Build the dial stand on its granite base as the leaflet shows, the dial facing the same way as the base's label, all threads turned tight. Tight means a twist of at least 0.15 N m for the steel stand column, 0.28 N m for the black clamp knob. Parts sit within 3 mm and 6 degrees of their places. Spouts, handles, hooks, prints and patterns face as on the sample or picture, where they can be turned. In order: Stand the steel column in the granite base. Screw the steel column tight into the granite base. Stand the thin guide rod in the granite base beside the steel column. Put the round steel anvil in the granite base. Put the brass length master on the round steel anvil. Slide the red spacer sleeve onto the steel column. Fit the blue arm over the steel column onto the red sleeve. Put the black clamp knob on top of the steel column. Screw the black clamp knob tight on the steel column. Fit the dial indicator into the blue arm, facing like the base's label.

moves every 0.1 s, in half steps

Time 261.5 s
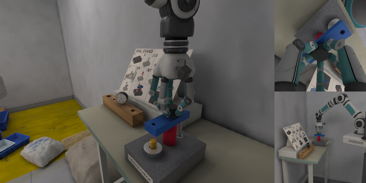C518 R523544338500600500455500589034t500476647i524492647m515521646r485521646l477492646e436431319

R497498500500602500500i490504496
R499498498500602500500
R499498498500602500500
R498498501500602500500
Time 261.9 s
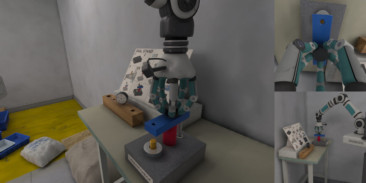C518 R523544338500600500521500598034t500476647i524492647m515521646r485521646l477492646e436431319

R498498501500602500500
R500498500500602500500
R500498500500602500500
R500498500500602500500
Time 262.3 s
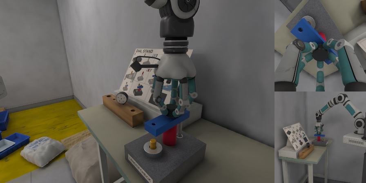C518 R523544338499600500588501547034t500476647i524491647m515521646r485521646l476492646e436431319

R500498500500602500500
R500498500499602498500
R500498500499602498500
R500498500502602499500
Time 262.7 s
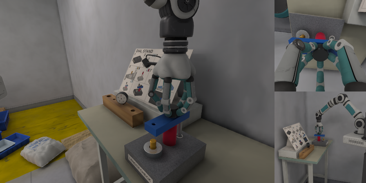C518 R523544338499600499596500471034t500476647i524492647m515521646r485521646l476492646e436431319

R499498498502602499500
R499498498500602500500
R502498499500602500500
R500498497499604498500
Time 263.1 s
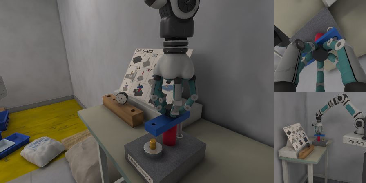C518 R523544338499600500548501413034t500476647i524492647m515521646r485521646l476492646e436431319

R499498498499604498500
R499498498500602500500
R500498497500602500500
R499498498500602500500
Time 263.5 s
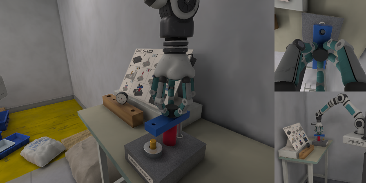C518 R523544338499600500472500404034t500476647i524492647m515521646r485521646l476492646e436431319

R499498498500602500500
R498498497500598500500t500505498i494502497m498495498r503495498l506502498
R498498497500586500500t500501500i498501500m499499500r501499500l501500500
R499498498500568500500t500499500i501500500m500501500r499500500l499500500
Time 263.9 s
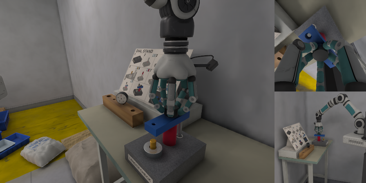C518 R523544338499600500416500446035t500476647i524492647m515521646r485521647l476492647e436431319

R499498498500538500500r499500500
Rt500499499m500501499r499500499l499500499
Rt500499500i501500500m500501500r499501500l499499500
Rt500496500i504499500m502503500r497503500l496498500
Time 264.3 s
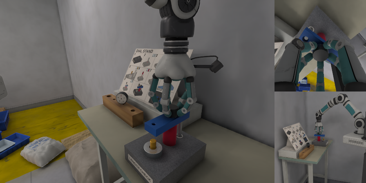C518 R523544338499600500408500461038t500474647i525491647m516523646r484523647l474492646e436431319

Rr497503500
Rt500496500r498502500l498499500
R498498497500490500500
R498498497500464500500m500499500r501499500
